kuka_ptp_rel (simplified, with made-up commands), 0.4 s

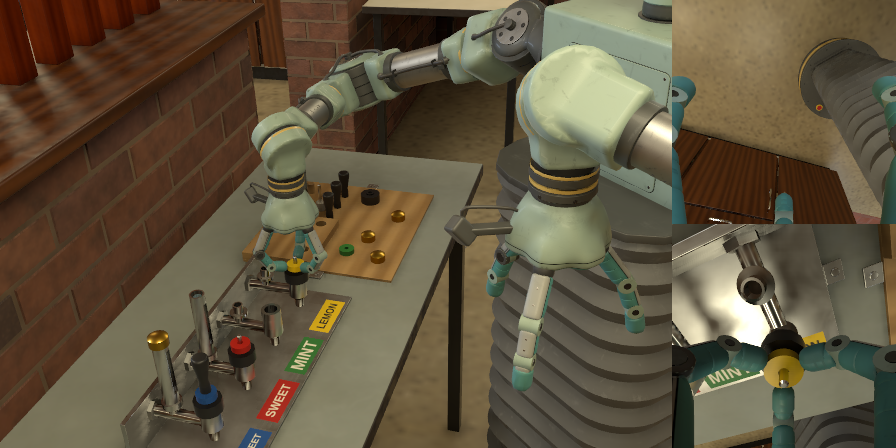R joints 36 64 -44 113 -148 114 12, 399 -384 94, 0 0 -100, -98 18 0, 29, tips 0 -23 132, 20 10 132, -20 11 132. L joints 102 48 -79 121 -119 129 -61, 399 214 354, 0 0 -100, 0 -100 0, 142, tips 0 82 147, 71 -41 147, -71 -41 147. Torso joints 460. Base. Camera 862 665 849, -40 -76 -51, -87 50 -6

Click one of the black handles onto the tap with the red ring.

R: PTP_REL {A1 2.59, A2 0.98, A3 -0.16, A4 1.15, A5 0.89, A6 2.58, A7 -0.69}
R: GRIP(42.7)
R: SET_thumb({thumb_x 0.0, thumb_y -4.7, thumb_z -0.1})
R: SET_index({index_x 4.3, index_y 2.5, index_z -0.2})
R: SET_middle({middle_x -4.3, middle_y 2.7, middle_z -0.2})
